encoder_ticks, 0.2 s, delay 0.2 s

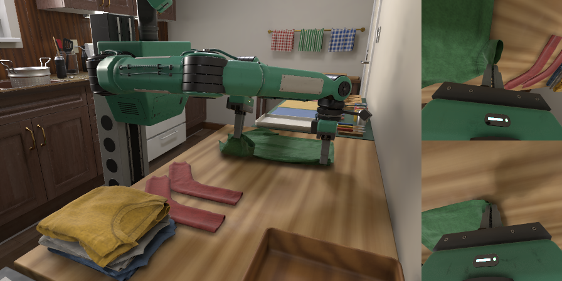R joints 94 15 -101 64 -85 85 -132, 728 -89 28, 1 -5 -100, 0 -100 5, 3. L joints 80 10 -77 105 82 -86 94, 470 -123 80, 1 -30 -95, 2 -95 30, 3. Torso joints 502. Base. Camera 778 -946 352, -42 85 -32, 90 44 -1
3115,2220,898,2773,1084,3010,546,3,2960,2162,1173,3241,2980,1069,3114,3,502,0,0,2048

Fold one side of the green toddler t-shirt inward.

3131,2185,882,2751,1075,3048,557,2,2945,2218,1201,3288,2987,1089,3101,2,502,0,0,2048
